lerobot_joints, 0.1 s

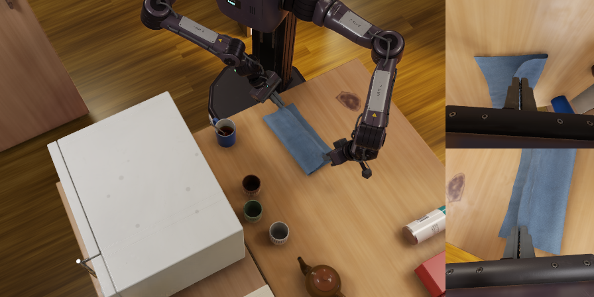R joints 94 -4 -110 102 -30 -6 -65, 286 255 793, -8 62 -78, 97 -12 -20, 2. L joints 106 84 -120 72 -82 38 -40, 390 501 792, 3 -53 -84, 89 -37 27, 2. Torso joints 603. Camera 1174 690 2353, -36 -29 -89, -54 84 -6
{"right_j1.pos": 94.1, "right_j2.pos": -4.4, "right_j3.pos": -110.2, "right_j4.pos": 102.4, "right_j5.pos": -30.4, "right_j6.pos": -5.8, "right_j7.pos": -65.4, "right_grip.pos": 1, "left_j1.pos": 106.0, "left_j2.pos": 83.5, "left_j3.pos": -120.2, "left_j4.pos": 71.7, "left_j5.pos": -82.3, "left_j6.pos": 37.9, "left_j7.pos": -40.1, "left_grip.pos": 2, "t1.pos": 602.7}

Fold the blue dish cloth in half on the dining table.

{"right_j1.pos": 91.6, "right_j2.pos": -7.0, "right_j3.pos": -111.8, "right_j4.pos": 101.8, "right_j5.pos": -28.7, "right_j6.pos": -8.2, "right_j7.pos": -66.5, "right_grip.pos": 3, "left_j1.pos": 103.7, "left_j2.pos": 85.2, "left_j3.pos": -121.1, "left_j4.pos": 70.3, "left_j5.pos": -81.6, "left_j6.pos": 39.7, "left_j7.pos": -43.8, "left_grip.pos": 3, "t1.pos": 602.8}
